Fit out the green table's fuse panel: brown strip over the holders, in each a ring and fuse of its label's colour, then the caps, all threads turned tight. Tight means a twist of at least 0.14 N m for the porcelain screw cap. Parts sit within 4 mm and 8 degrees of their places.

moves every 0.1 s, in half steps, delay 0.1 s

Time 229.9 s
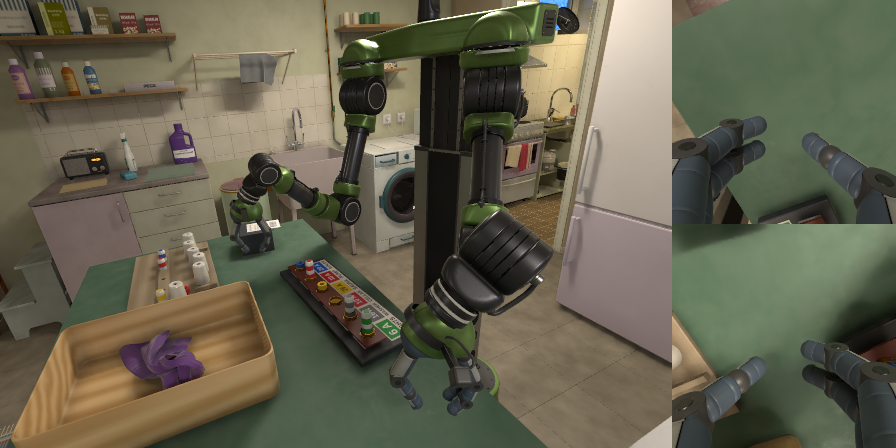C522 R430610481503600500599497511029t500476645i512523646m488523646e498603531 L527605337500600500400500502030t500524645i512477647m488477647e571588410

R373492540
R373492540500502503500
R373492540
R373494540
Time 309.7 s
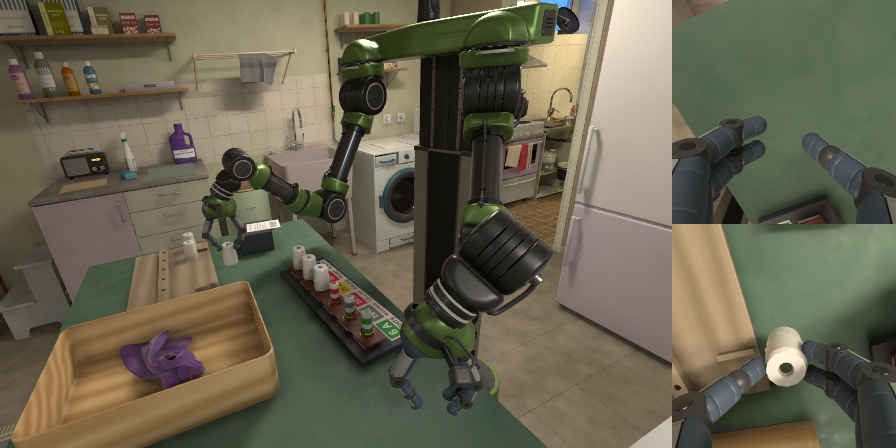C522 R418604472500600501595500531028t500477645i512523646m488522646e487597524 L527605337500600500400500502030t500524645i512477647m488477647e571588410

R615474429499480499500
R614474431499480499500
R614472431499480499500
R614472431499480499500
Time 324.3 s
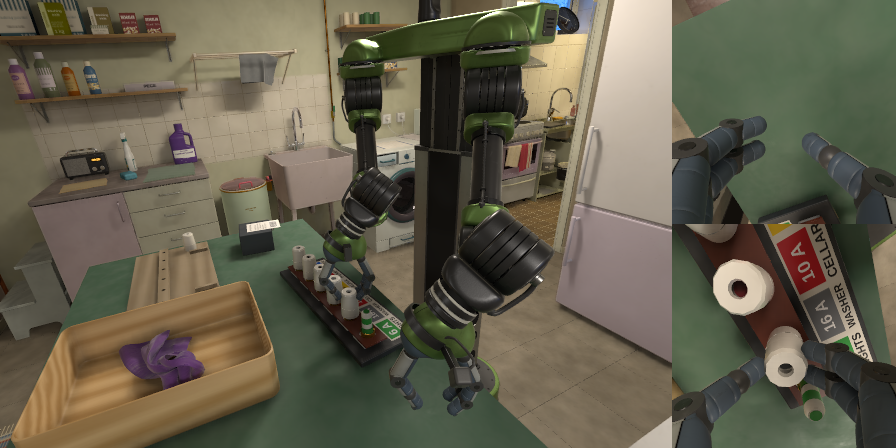C522 R500609411500600500600500509029t500477645i512523646m488523646e520587493 L527605337500600500400500502030t500524645i512477647m488477647e571588410

R500492503t500497500i500503500m500503500
R499478504t500497500i500503500m500503500
R495462509t500497500i500503500m500503500
R480444522t500497500i500503500m500503500
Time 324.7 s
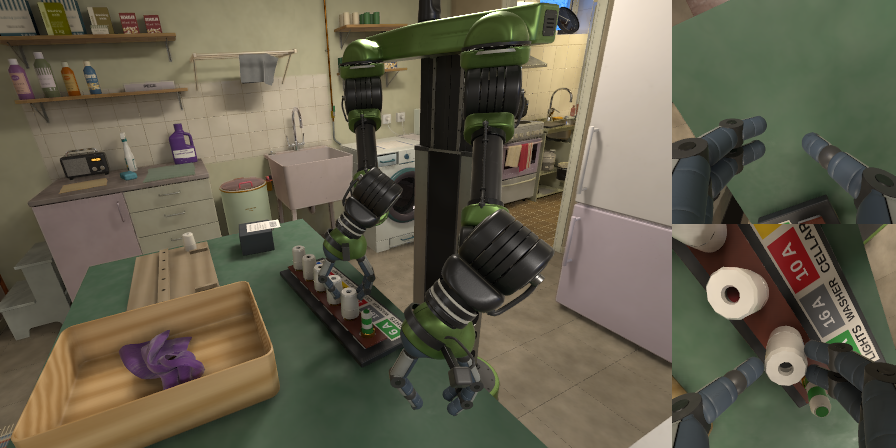C522 R500608412500600501600500503035t500474645i512526646m488526646e521586492 L527605337500600500400500502030t500524645i512477647m488477647e571588410

R459434538500498500500
R433444560500494500500t500498500m500502500
R411462578500490500500t500498501
R398482588500490500500
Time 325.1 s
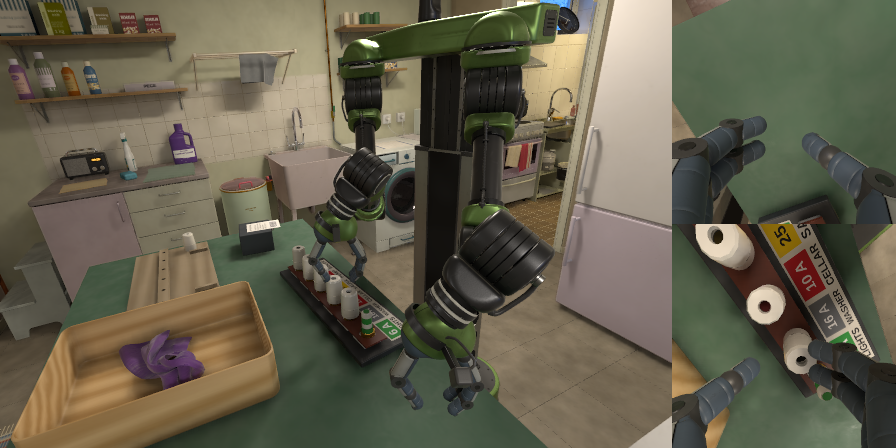C522 R494599416500600500600500505041t500471645i512529646m488528646e518586492 L528605337500600500400500502030t500524645i512477647m488477647e571588410

R394496593500490500500i500501500
R396502594500490500500
R396506594500490500500
R396504591500490500500
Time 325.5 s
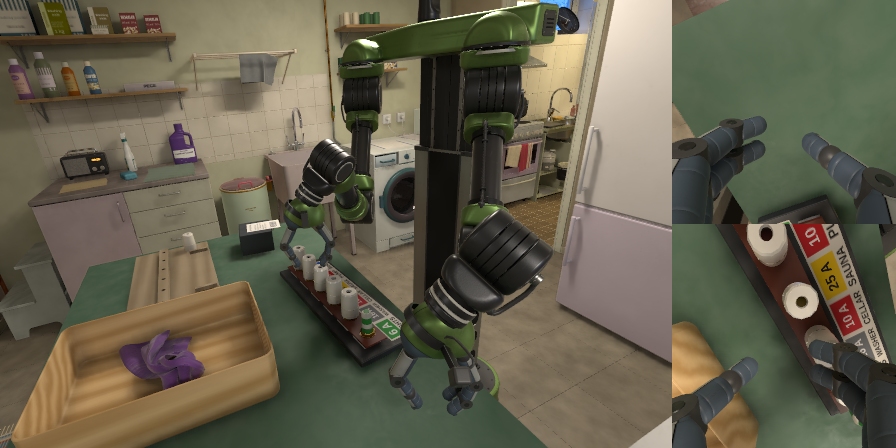C522 R477597431500600500599500511043t500469646i512529646m488529646e510592501 L527605337500600500400500502030t500524645i512477647m488477647e571588410

R394506593501490501500
R394506593500490503500
R396506594499490501500
R396504594500490500500
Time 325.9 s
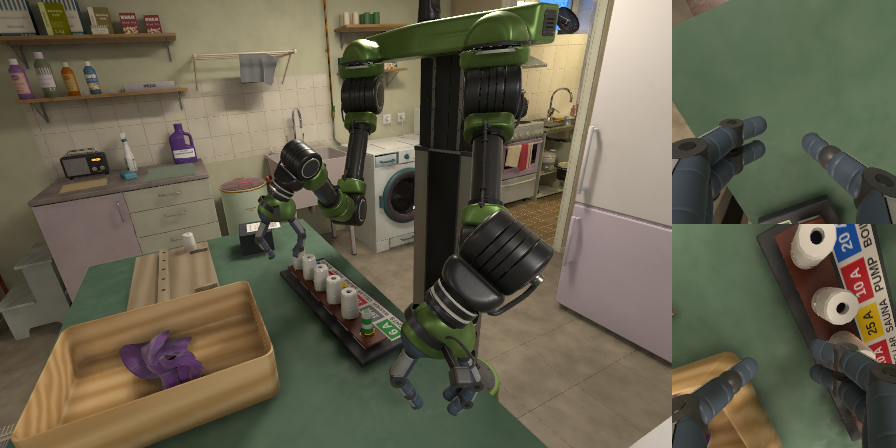C522 R459598446500600500599500516043t500469646i512529646m488529646e503597511 L528605337500600500400500502030t500524645i512477647m488477647e571588410

R396506594500490500500
R394504593501490501500
R396506591501492501500
R396506591500498500500
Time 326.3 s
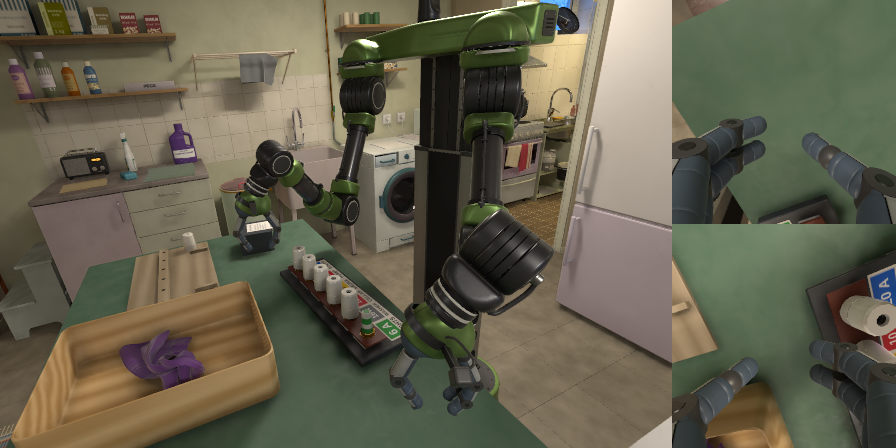C522 R441599462501600500597499522043t500469646i512529646m488529646e497599519 L527605337500600500400500502030t500524645i512477647m488477647e571588410

R394506593500506500500
R394504593499512501500
R396504594499514501500
R396506594500516503500
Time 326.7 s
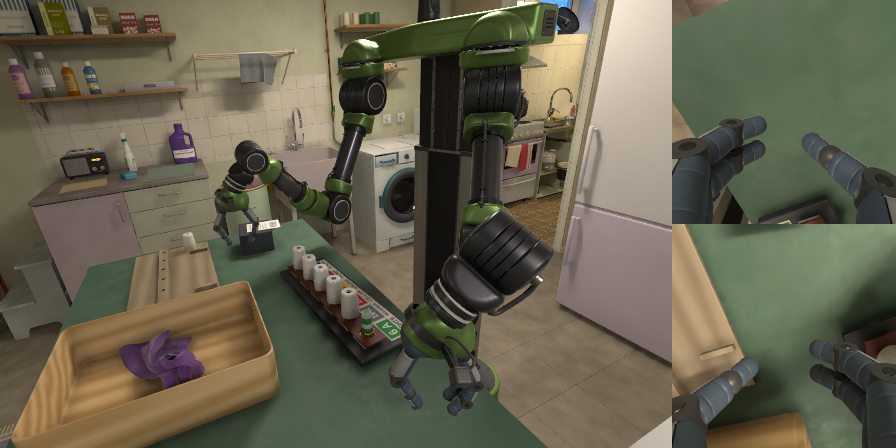C522 R423600477501600500598499521043t500469646i512529646m488529646e490599525 L527605337500600500400500502030t500524645i512477647m488477647e571588410

R396506594501518501500
R396506591501518501500
R396504591500518500500
R396504591499518501500
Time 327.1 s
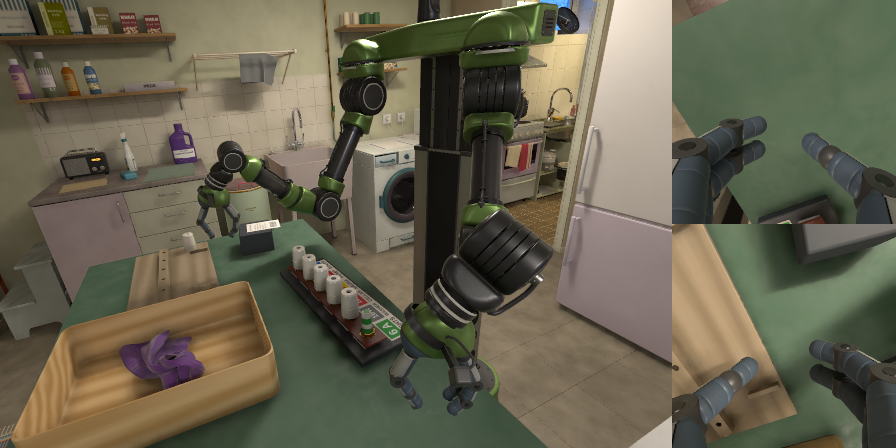C522 R405602492501600500599499511043t500469646i512529646m488529646e482597530 L527605337500600500400500502030t500524645i512477647m488477647e571588410

R394504593499516501500
R396506594500516503500
R397506593501516501500
R397506593501518501500
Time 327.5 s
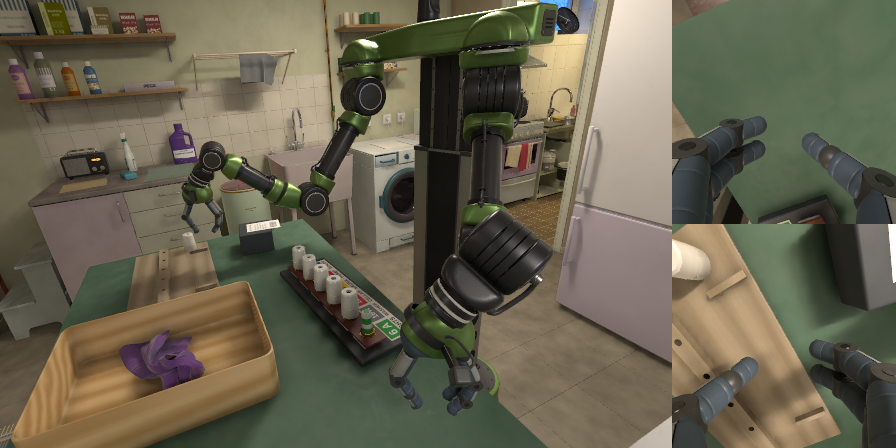C522 R387603508501600500600499502043t500469646i512529646m488529646e472592534 L527605337500600500400500502030t500524645i512477647m488477647e571588410

R397506590501518501500
R404510585500518503500
R415516577500516503500
R438522557
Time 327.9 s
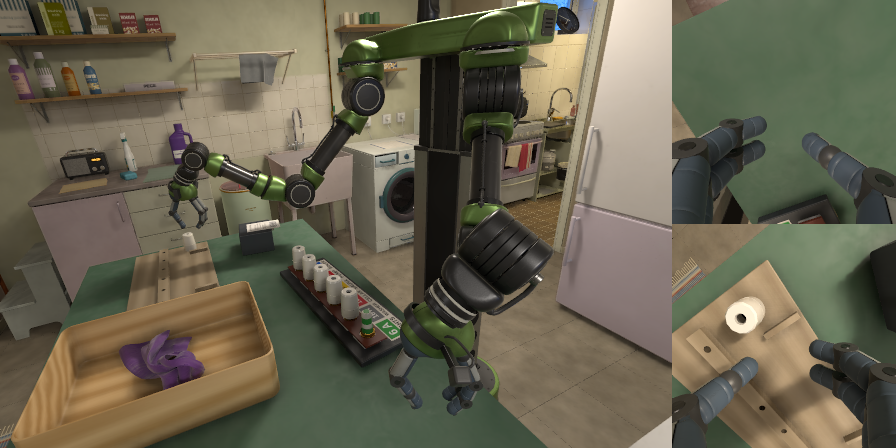C522 R369604523501600500600499491043t500469646i512529646m488529646e462586539 L527605337500600500400500502030t500524645i512477647m488477647e571588410

R462524535
R484518515500502500500
R495508506
hold
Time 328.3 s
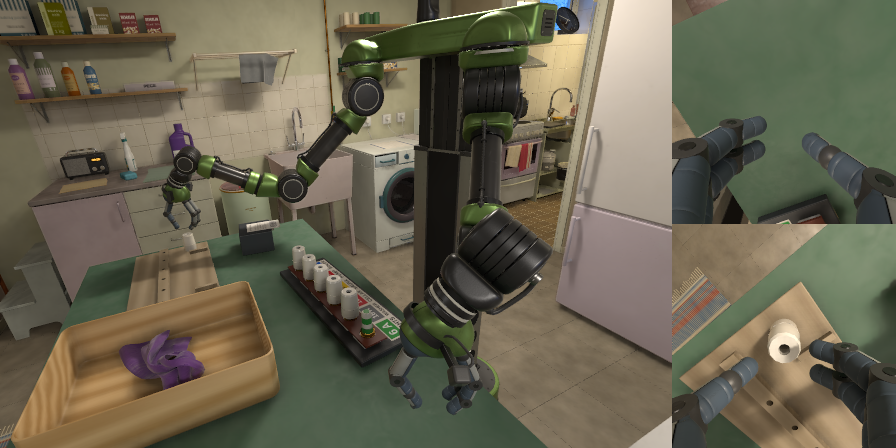C522 R361608530501600500599499487043t500469646i512529646m488529646e458582542 L527605337500600500400500502030t500524645i512477647m488477647e571588410

hold
hold
R504510501500500503500
R506522500
R506534500
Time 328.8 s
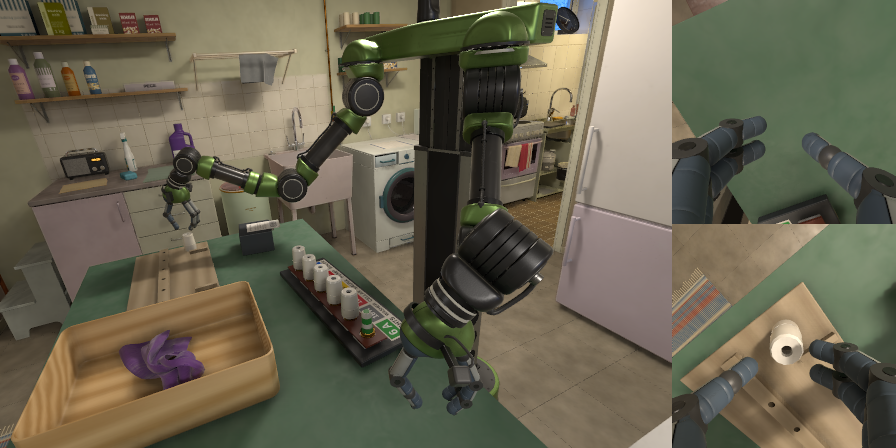C522 R360609530500600500599500486043t500469646i512529646m488529646e458582542 L527605337500600500400500502030t500524645i512477647m488477647e571588410

R503540500t500504500i500497501m500497501
R501538501t500504499i500498500m500498500
R501530501t500503500i500497500m500498500
Rt500504499i500497499m500497499
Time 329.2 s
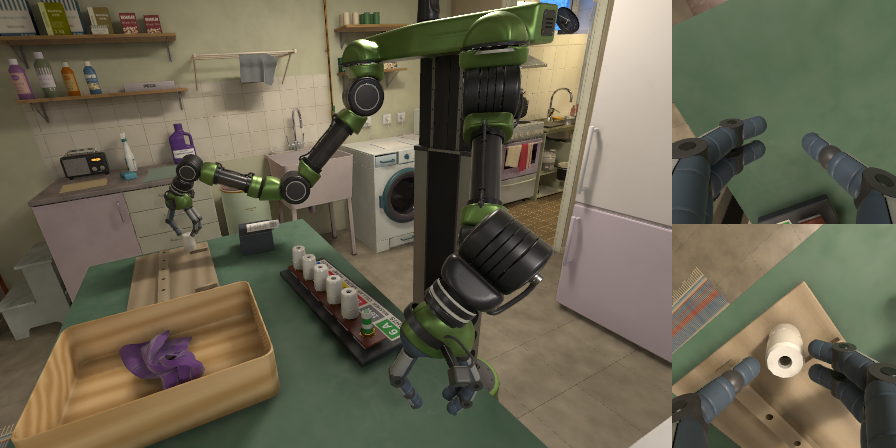C522 R361615530500600500599500486039t500472646i512528647m488528647e460584542 L527605337500600500400500502030t500524645i512477647m488477647e571588410

Rt500508498i500494499m500494499
R501500501t500502500i500498500m500499500
Rt500498501i500498501m500501501
Rt500501500i500499500m500499500
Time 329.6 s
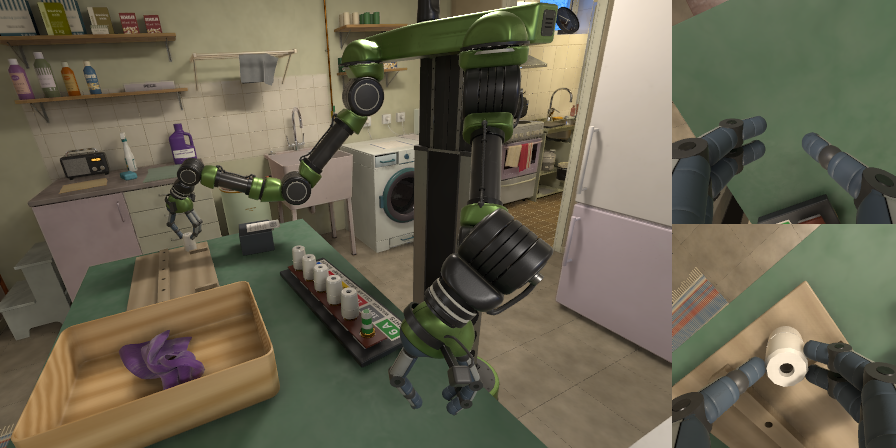C522 R361617530500600500599500486032t500476645i512525646m488525646e460585542 L527605337500600500400500502030t500524645i512477647m488477647e571588410

Rt500507498i500495499m500495499
Rt500513496i500491497m500490497
R503496500t500508498i500494499m500493499
R507484498i500493498
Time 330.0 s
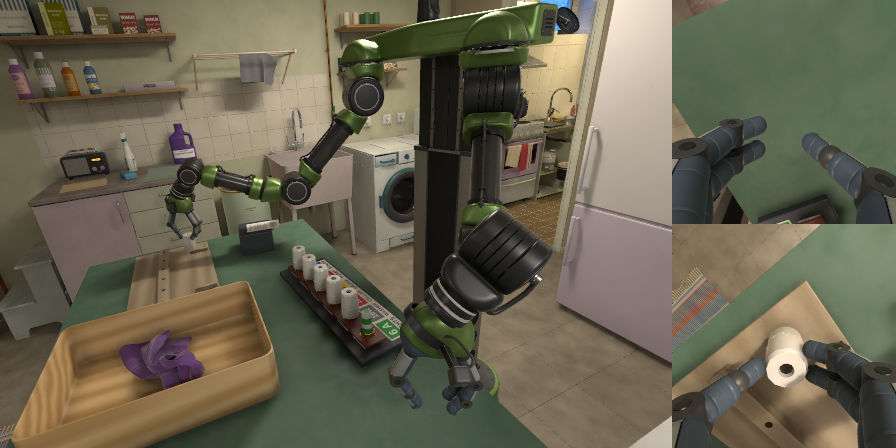C522 R361617530500600500599500486030t500477644i512524646m488524646e460585542 L527605337500600500400500502030t500524645i512477647m488477647e571588410

R512468492m500493499
R533454473500498500500
R556450451500494500500t500507498
R580458429500490500500
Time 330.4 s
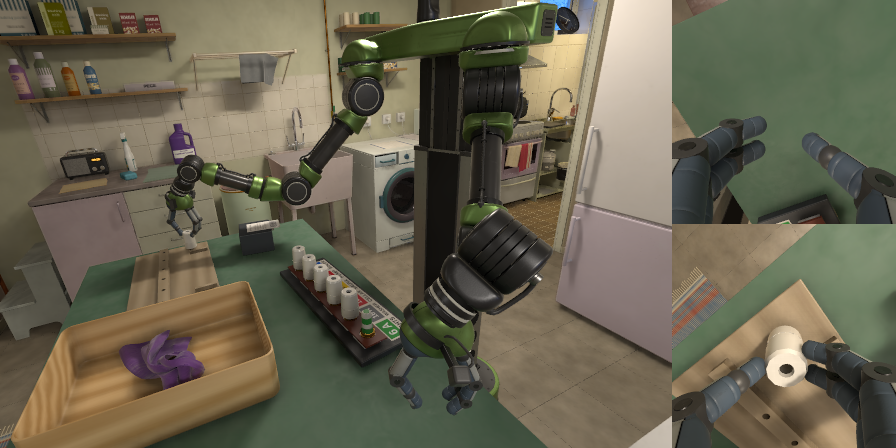C522 R362613529499600500599501487030t500477645i512523646m488524647e461585542 L527605337500600500400500502030t500524645i512477647m488477647e571588410

R595466416500486500500t500508498m500493498
R603476410499486499500t500509497i500493498m500492497
R606482407499486499500t500511497i500492498m500491497
R606484407500486497500i500491498
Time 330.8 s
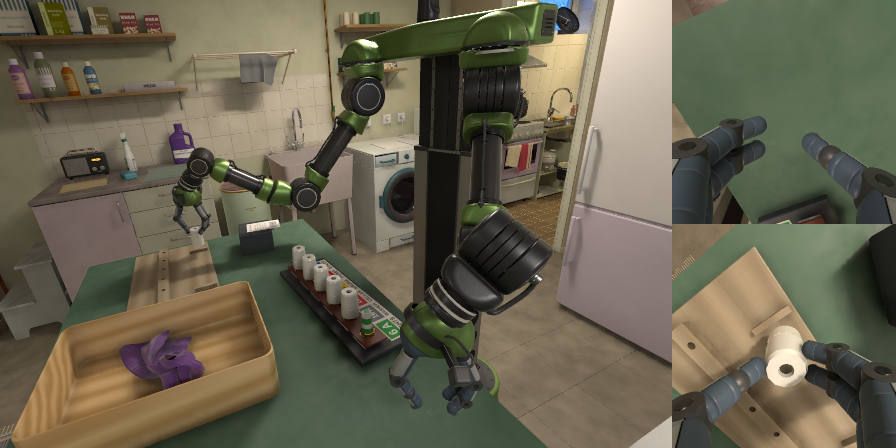C522 R377607516499600500600501493030t500477645i512523646m488524646e469591537 L527605337500600500400500502030t500524645i512477647m488477647e571588410

R606486407501486499500t500511497m500490498
R606486407501486499500
R606486410499486499500
R604484409499486499500
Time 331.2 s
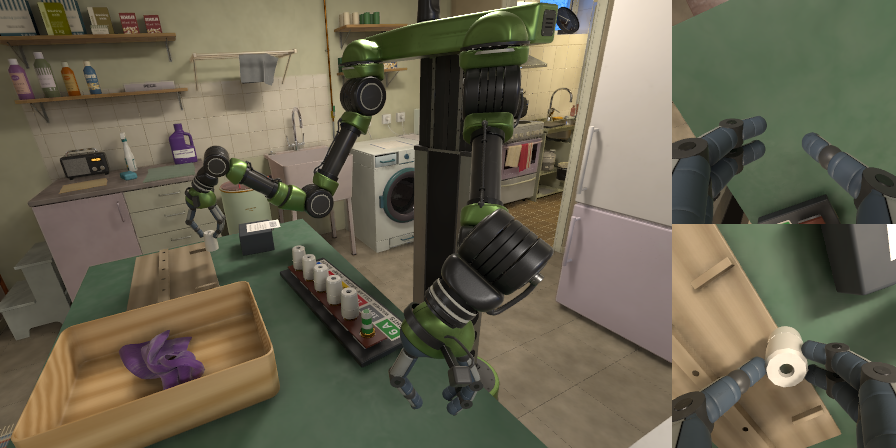C522 R394605500499600501600501501029t500477645i512523646m488524646e478595532 L527605337500600500400500502030t500524645i512477647m488477647e571588410

R604486409499486499500
R604484409499486499500
R606486407499486499500
R604486409500486500500
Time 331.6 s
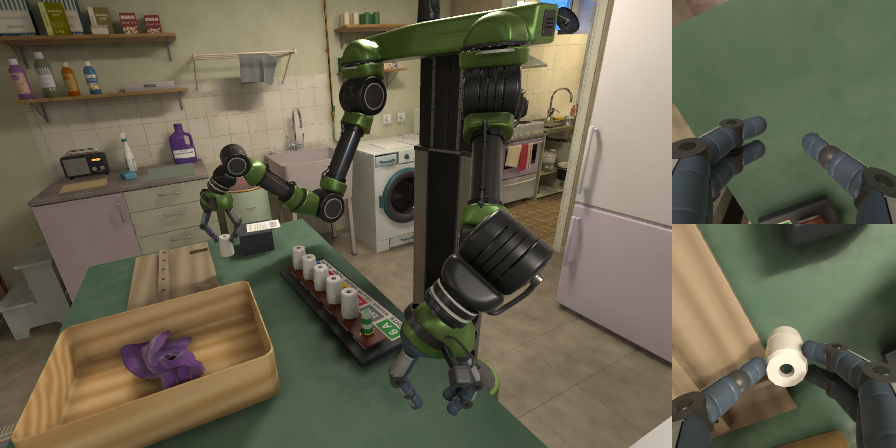C522 R412603484499600500600501510029t500477645i512523646m488524647e486598527 L527605337500600500400500502030t500524645i512477647m488477647e571588410

R604486409500486500500
R604484409499486499500
R604484409499486499500
R604484409500486497500
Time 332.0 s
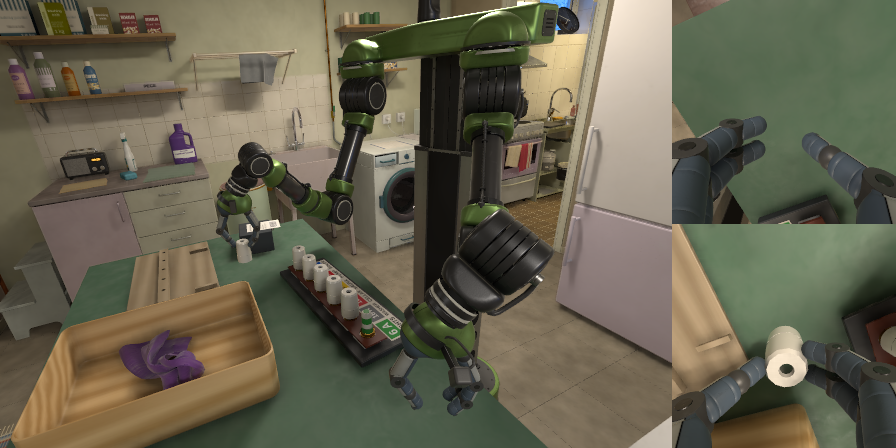C522 R430600468499600500598501518029t500477645i512523646m488524647e493598521 L527605337500600500400500502030t500524645i512477647m488477647e571588410

R604486409500486500500
R604486409500486500500
R606486410499486499500
R604484411499486499500
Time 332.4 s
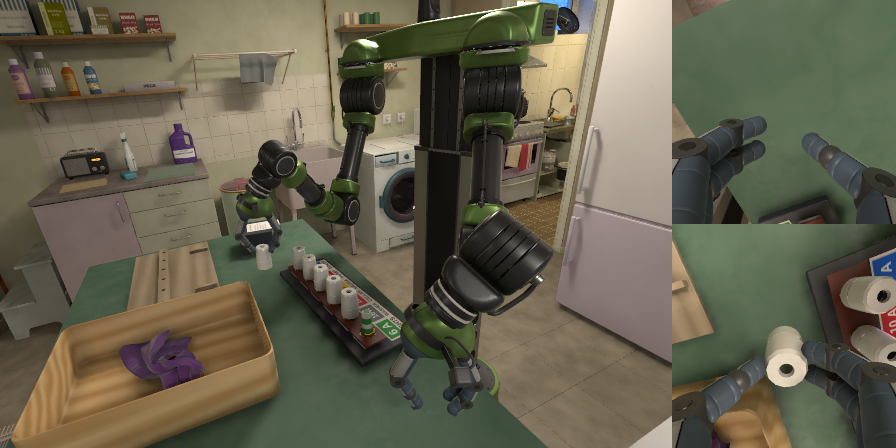C522 R447598452499600500597501526029t500477645i512523646m488524647e499597514 L527605337500600500400500502030t500524645i512477647m488477647e571588410

R606484410499486499500
R603484410500486500500
R604484409500486500500
R604484409499486499500
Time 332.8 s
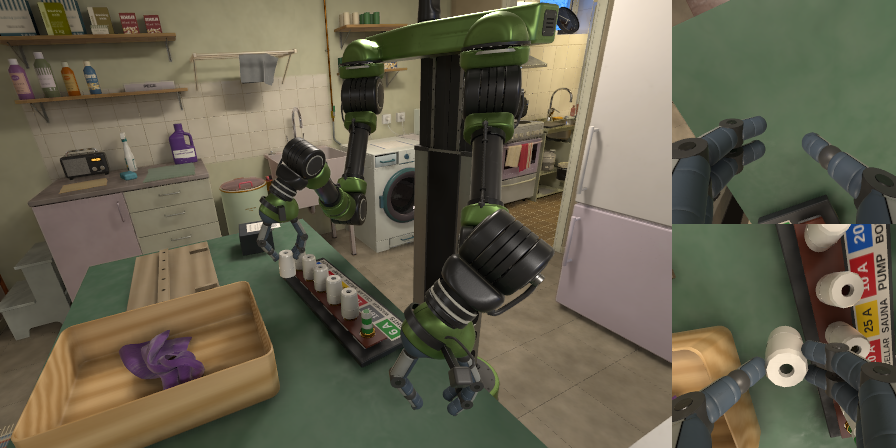C522 R465596436499600500594501534029t500477645i512523646m488524647e505594505 L527605337500600500400500502030t500524645i512477647m488477647e571588410

R604484409499486499500
R604484409499486499500
R603486410499486499500
R604486411499486499500
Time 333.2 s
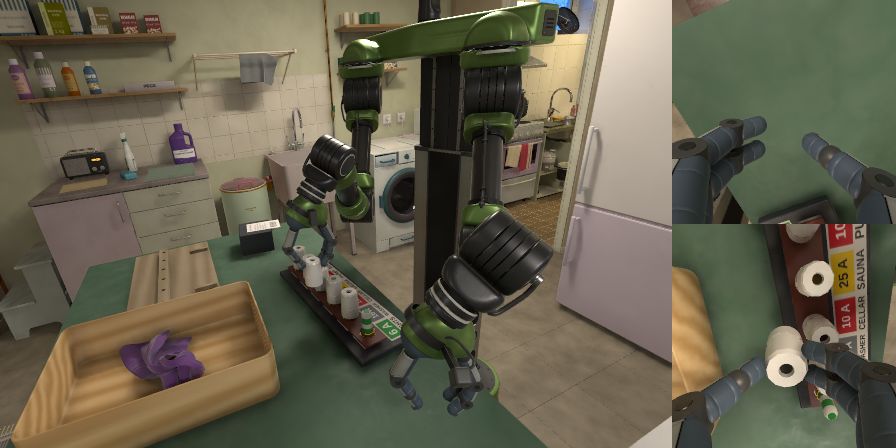C522 R483593420499600500591500541029t500477645i512523646m488524647e512589496 L528605337500600500400500502030t500524645i512477647m488477647e571588410

R604488411499486499500
R598496416500486500500
R587506425500488500500
R562518448
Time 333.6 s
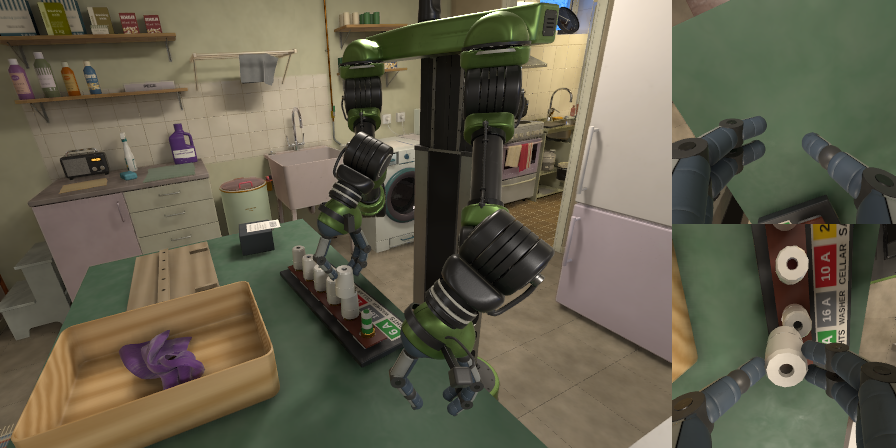C522 R500592404499600501587500549029t500477645i512523646m488524647e520581486 L528605337500600500400500502030t500524645i512477647m488477647e571588410

R539526470
hold
R506510500
R500502503
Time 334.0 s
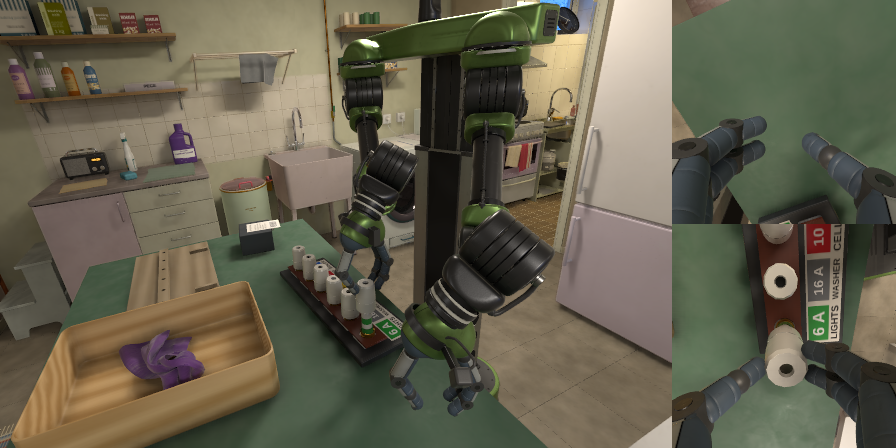C522 R508596397499600501586500551029t500477645i512523646m488524647e523578483 L528606337500600500400500502030t500524645i512477647m488477647e571588410

Rm500489496
hold
hold
R499512504497498497500
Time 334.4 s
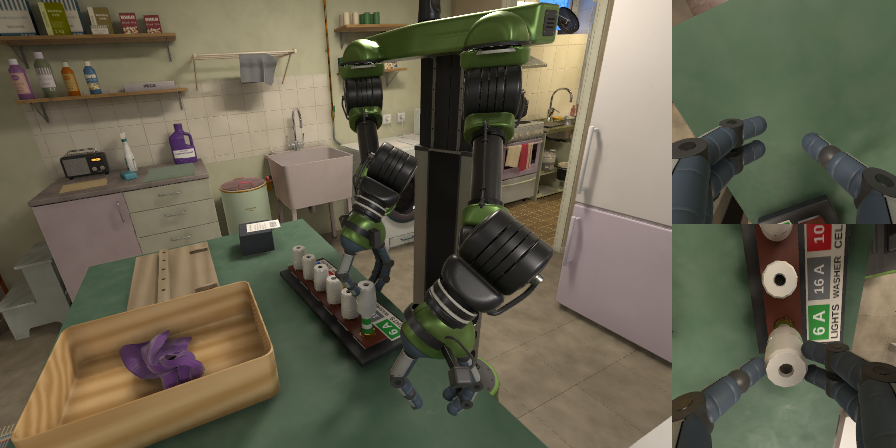C522 R509596396500600501586500551029t500477645i512523646m488523646e523578483 L527605337500600500400500502030t500524645i512477647m488477647e571588410

R497528506494498495500
R497546506
R499552504
R500546503499500499500
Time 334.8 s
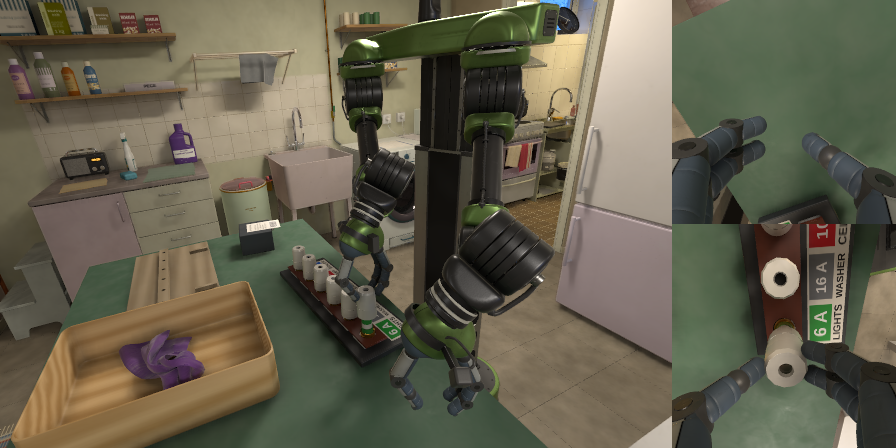C522 R508600397502600499585499552029t500477645i512523646m488523646e523580486 L528605337500600500400500502030t500524645i512477647m488477647e571588410

R501538501
R500528503
R500522503
hold
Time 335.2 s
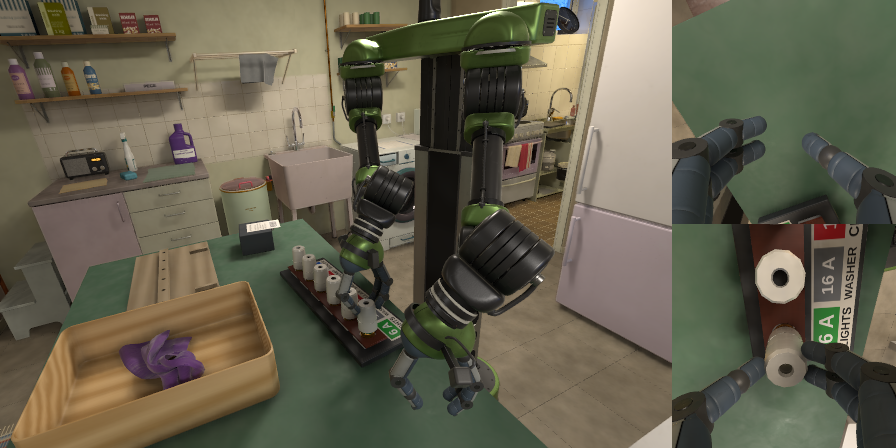C522 R508608397502600498585499552029t500477645i512523646m488523646e522583488 L528605337500600500400500502030t500524645i512477647m488477647e571588410

R500506503
hold
hold
R500500503500536500500
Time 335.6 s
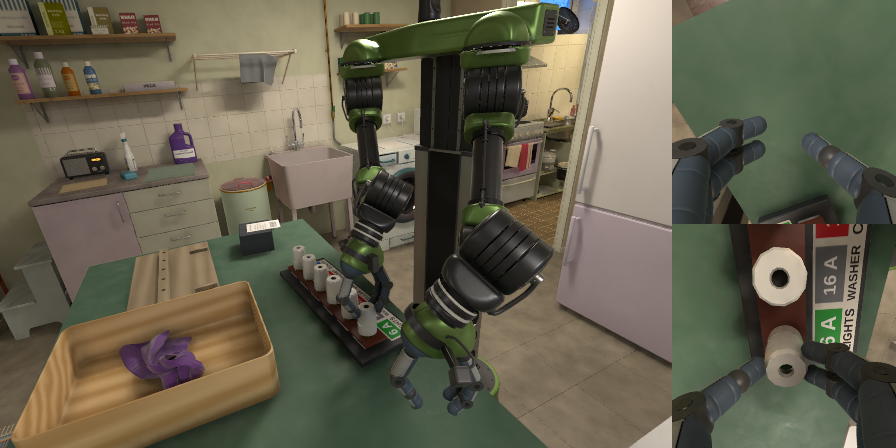C522 R508609397502600498585499552029t500477645i512523646m488523646e522583488 L528605337500600500400500502030t500524645i512477647m488477647e571588410

R500500503501572499500
R502498504501600499500
R500498503500602500500t500508498i500494498m500492498
R500496503500574500500t500503499i500498499m500497499
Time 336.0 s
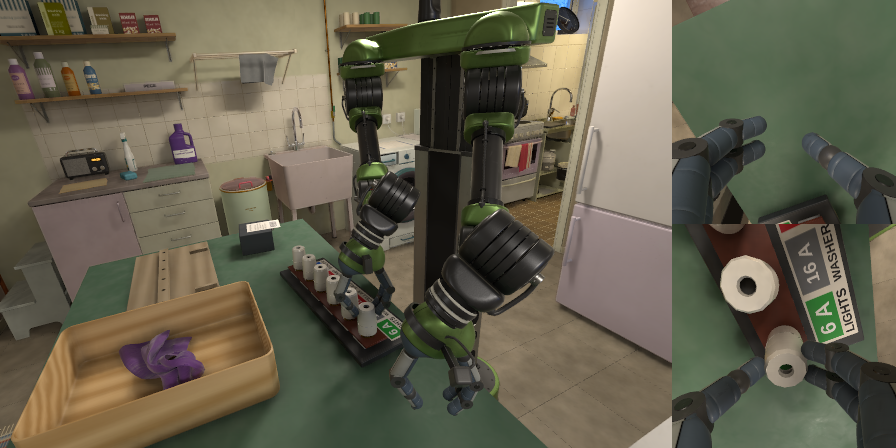C522 R508609397502600498599498515029t500477645i512523646m488523646e523579485 L527605337500600500400500502030t500524645i512477647m488477647e571588410

R500496503500540500500t500499500i500501500m500501500
R500494503t500498500i500502500m500502500
R500494503500496500500t500499500i500501500m500501500 L500498506t500504500i500496500m500496500
R500494503500456500500t500499500i500501500m500501500 L496498519500496500500t500505500i500495500m500495500
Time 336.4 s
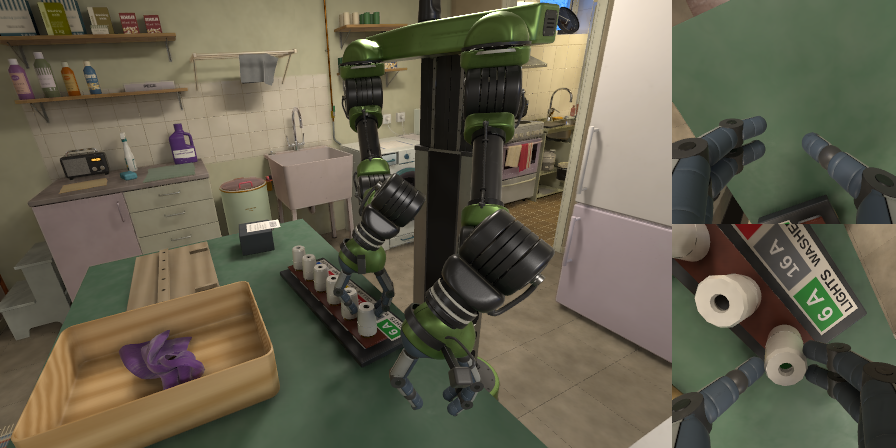C522 R508609397502600497600498491033t500475645i512525646m488525646e524575481 L527605337500600500400500502030t500524645i512477647m488477647e571588410

R500492503499418501500t500498500i500501500m500502500 L490496537500492500500
R499480504499422501500m500501500 L480494566500486500500
R496468510499452501500t500499500i500501500 L472494592500480500500
R485464527499478501500t500499500i500502500 L463494613500476500500
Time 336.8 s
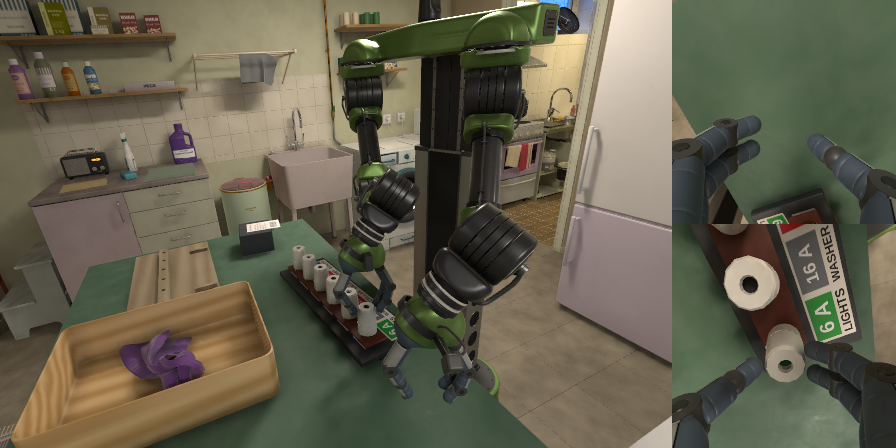C522 R508607397502600498596499527036t500473645i512526646m488527646e523579485 L525605344500600500400500497039t500529645i512472647m488472647e571590414

R472470550500486500500m500501500 L460494624500472500500
R457480575500478500500t500499500 L459494632500470500500
R449490592501470501500 L459494634500470500500
R443496605500462503500 L458494636500470500500
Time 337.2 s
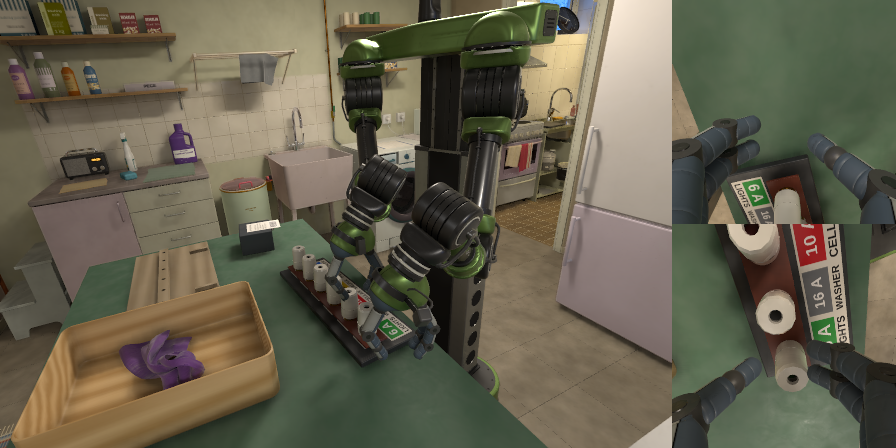C522 R503603405502600498592499538038t500472645i512527646m488527646e521584489 L519604364500600500402500481040t500529645i512472647m488472647e570598427

R439500613500462503500 L458494633501470499500
R436502615501462501500t500499500 L460494624501472499500
R436504613501464501500 L464494612500474500500
R440504605501466501500 L473496587500480500500
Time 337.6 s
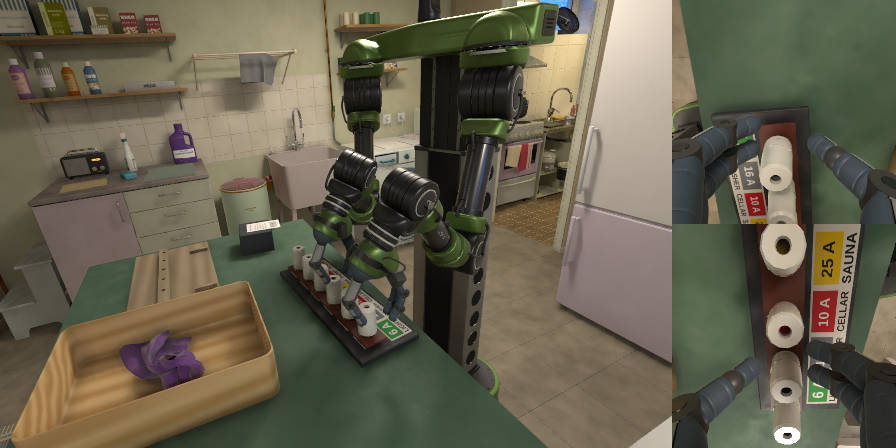C522 R493603424501600498582500558038t500472645i512527646m488527646e517595503 L512604386501600500407500464040t500529645i512472647m488472647e570603441

R448504594501470501500 L482496563500486500500
R459502574501476501500 L490498537
R472500553501482501500
R485500530
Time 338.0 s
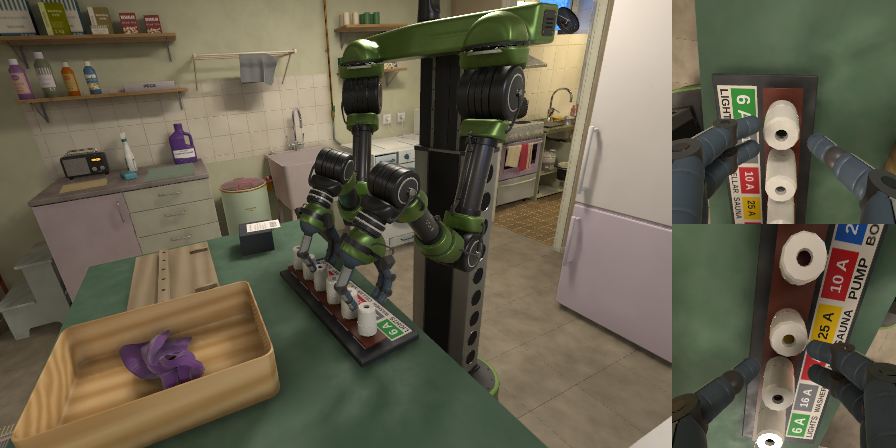C522 R484603438501600499570500571039t500471645i512527646m488527646e513601516 L508603396501600500410500457040t500529645i512472647m488472647e571605448

R495500514
hold
hold
hold
hold
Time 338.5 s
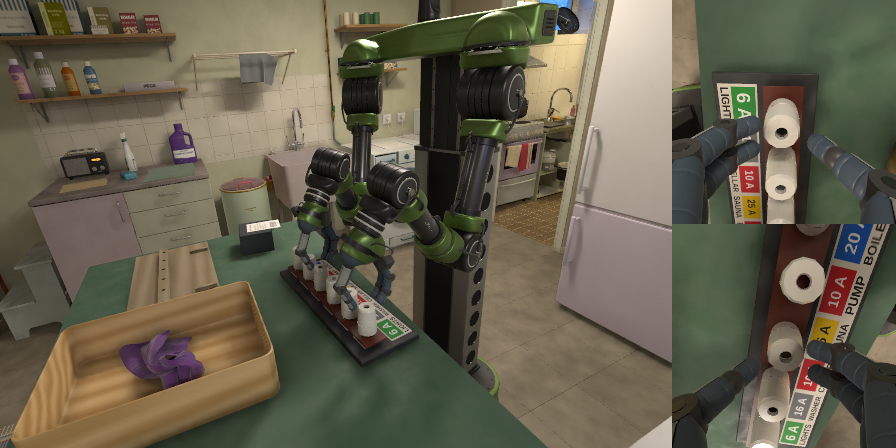C522 R483603441501600500568500573039t500471645i512527646m488527646e513602519 L508603396501600500410500457040t500529645i512472647m488472647e571605448

L500498503
L499498504
hold
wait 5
Re502492507 L500500503e504490504
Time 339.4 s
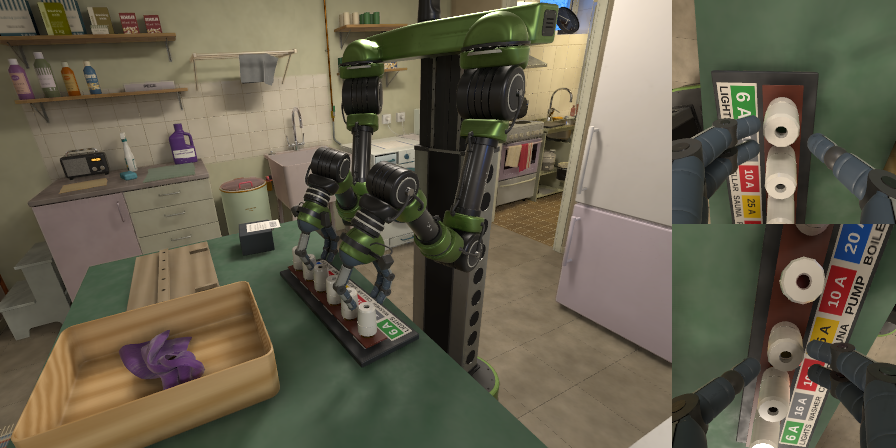C522 R483603441501600500568500573039t500471645i512527646m488527646e513602519 L508603396501600500410500457040t500529645i512472647m488472647e571605448

R500500503e502486510 Le509486508
Re503482514 Le512480511
Re505480515 Le513478512
Re505476518 Le515474514
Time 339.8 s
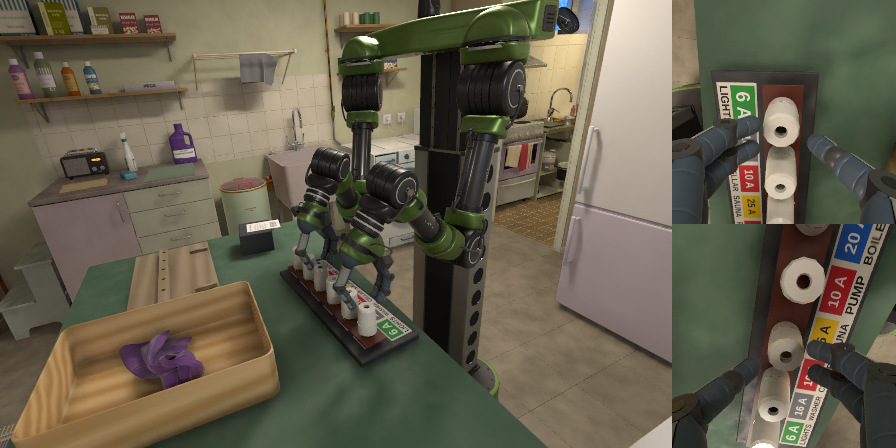C522 R483603441501600500568500573039t500471645i512527646m488527646e513600520 L508604397501600500410501457040t500529645i512472647m488472647e572603449

Re505472518 Le516470515
Re505468521 Le518468516
Re506466522 Le519464518
Re506462522 Le519460518
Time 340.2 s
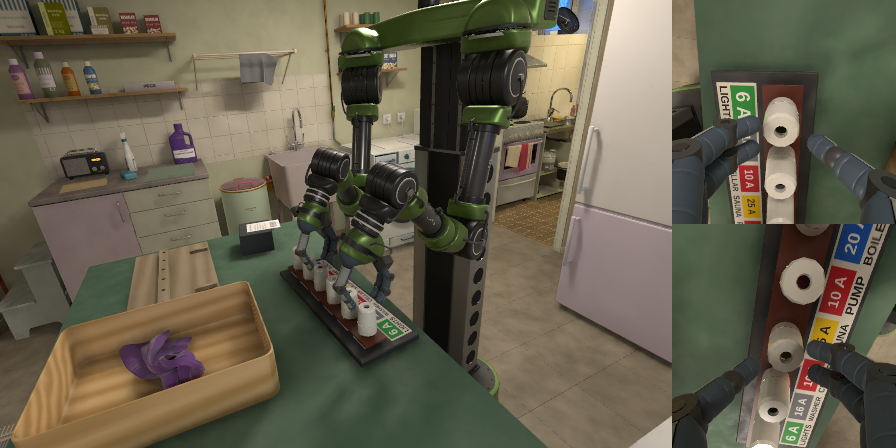C522 R483604441501600500568500573039t500471645i512527646m488527646e514596523 L508603396501600500410501457040t500529645i512472647m488472647e575599452

R501500501e506458522 Le520456519
Re507456525 L501500501e520454519
Re507454525 Le520452519
Re506454522 Le519450518
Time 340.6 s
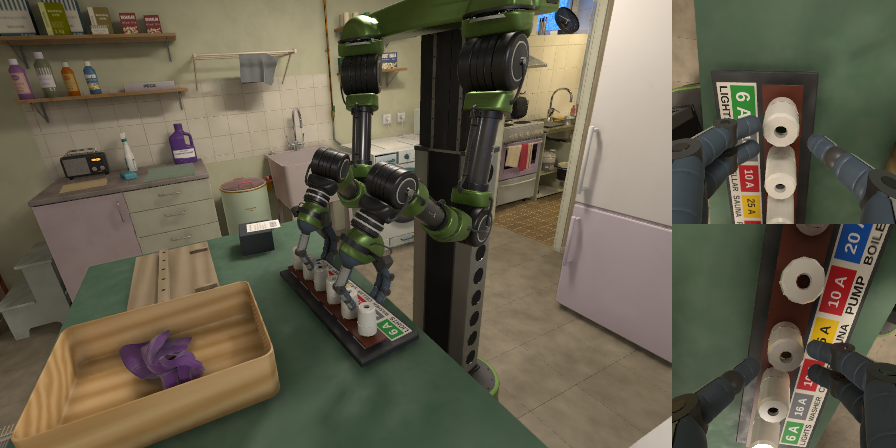C522 R483604441501600500568500573039t500471645i512527646m488527646e515589527 L508604396501600500410501457040t500529645i512472647m488472647e578592455

Re506452522 Le518450516
Re505452521 Le518450516
Re505452518 Le516450515
Re505452518 Le515450514
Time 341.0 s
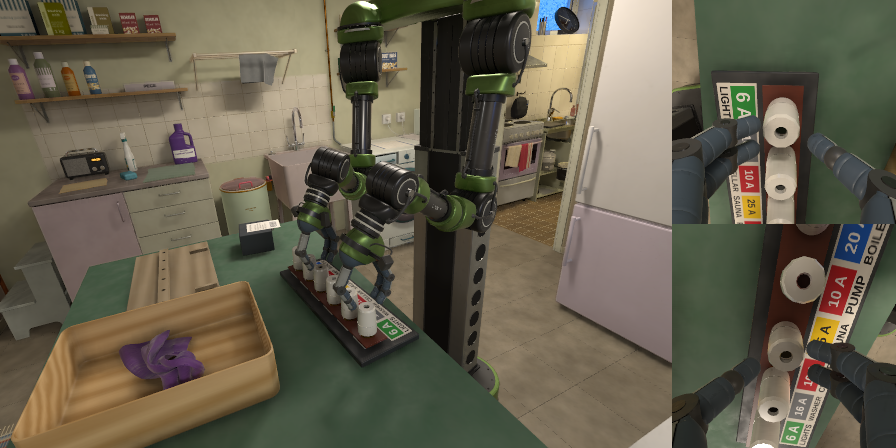C522 R483604441501600500568500573039t500471645i512527646m488527646e516581531 L508604396501600500410501457040t500529645i512472647m488472647e581583458

Re503452517 Le513450512
Re505452515 Le512450511
Re503452514 Le510450510
Re503452514 Le510450510
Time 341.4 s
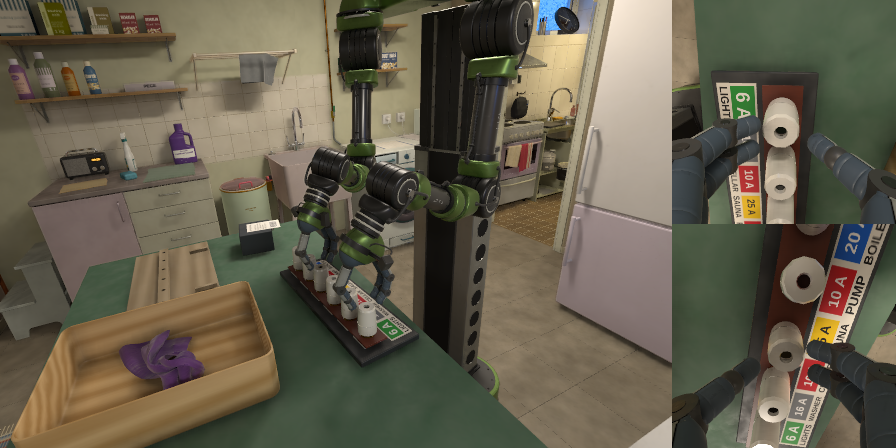C522 R483604441501600500568500573039t500471645i512527646m488527646e517573533 L508604396501600500410501457040t500529645i512472647m488472647e584575460

Re503450511 Le509450508
Re502450510 Le507448507
Re503448508 Le507448507
Re503448508 Le506448505
